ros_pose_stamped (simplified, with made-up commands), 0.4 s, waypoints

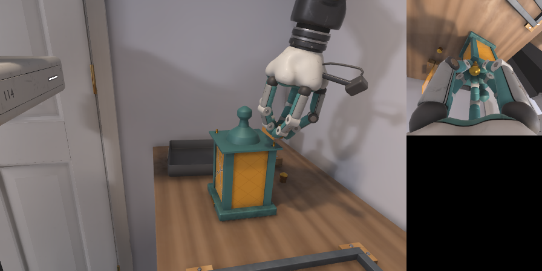R 600 -34 188, -15 14 -98, -89 40 19, 7, tips 0 -18 147, 16 3 143, 8 7 144, -2 6 142, -8 -2 143. Base. Camera 369 -463 342, 19 92 -34, 98 -19 1
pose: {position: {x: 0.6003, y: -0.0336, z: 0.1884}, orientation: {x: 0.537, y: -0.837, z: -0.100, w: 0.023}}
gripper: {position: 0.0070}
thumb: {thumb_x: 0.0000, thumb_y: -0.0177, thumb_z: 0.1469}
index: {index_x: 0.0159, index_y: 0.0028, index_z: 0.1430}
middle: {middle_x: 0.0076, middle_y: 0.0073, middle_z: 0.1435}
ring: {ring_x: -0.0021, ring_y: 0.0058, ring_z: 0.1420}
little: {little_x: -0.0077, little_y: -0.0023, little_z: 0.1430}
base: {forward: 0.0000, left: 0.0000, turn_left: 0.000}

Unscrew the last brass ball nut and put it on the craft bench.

pose: {position: {x: 0.6621, y: -0.0055, z: 0.1985}, orientation: {x: 0.512, y: -0.858, z: -0.035, w: 0.010}}
gripper: {position: 0.0000}
thumb: {thumb_x: 0.0000, thumb_y: -0.0068, thumb_z: 0.1409}
index: {index_x: 0.0099, index_y: -0.0022, index_z: 0.1411}
middle: {middle_x: 0.0076, middle_y: 0.0013, middle_z: 0.1407}
ring: {ring_x: -0.0031, ring_y: 0.0069, ring_z: 0.1432}
little: {little_x: -0.0077, little_y: -0.0043, little_z: 0.1441}
